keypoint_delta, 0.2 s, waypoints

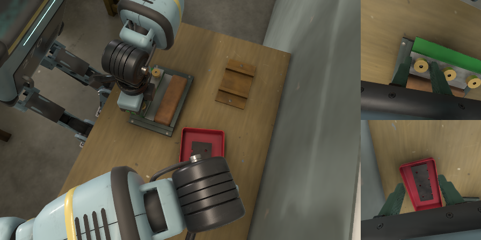R 32 504 17, 1 100 0, -99 1 10, 63. L -107 614 269, -1 100 0, 23 0 97, 35. Base. Camera 663, 0 94 34, 100 0 0

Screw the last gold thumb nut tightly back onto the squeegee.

R500500500 L500500500502500505498500495 B500500500
